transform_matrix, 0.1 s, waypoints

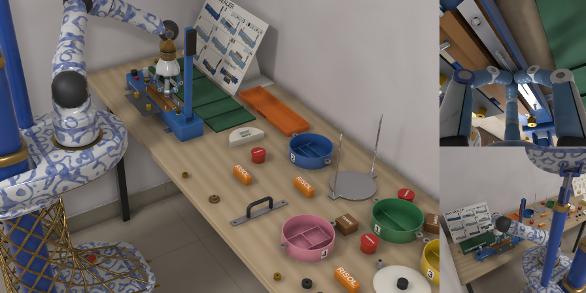R 468 183 56, -8 -2 -100, 52 -86 -2, 3, tips 0 -10 132, 10 6 133, -7 3 132. Base. Camera -397 -1643 1245, 42 70 -58, 86 -51 0
matrix: 0.852 0.517 -0.080 0.468 0.517 -0.856 -0.021 0.183 -0.079 -0.023 -0.997 0.056; gripper: 0.003; thumb: 0.000 -0.010 0.132; index: 0.010 0.006 0.133; middle: -0.007 0.003 0.132
base: 0.000 0.000 0.000

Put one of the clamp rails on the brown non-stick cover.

matrix: 0.852 0.517 -0.080 0.469 0.517 -0.856 -0.021 0.182 -0.079 -0.023 -0.997 0.056; gripper: 0.000; thumb: 0.000 -0.009 0.132; index: 0.009 0.005 0.133; middle: -0.006 0.003 0.132
